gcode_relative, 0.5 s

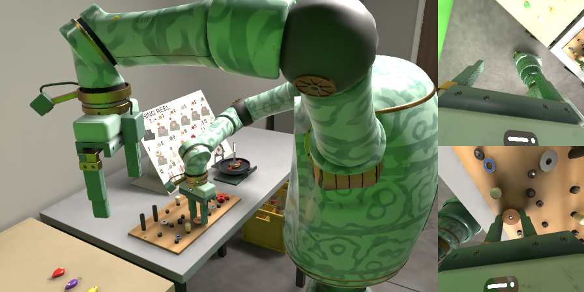R 402 -123 30, 0 1 -100, 83 -56 0, 36. L 391 372 401, 0 0 -100, 0 -100 0, 110. Base. Camera 148 848 670, 17 -91 -38, -98 -17 -4

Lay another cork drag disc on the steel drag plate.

T1 G91 G1 X-10.0 Y-57.1 Z34.3 A-0.2 B0.1 C-0.6 S28.1
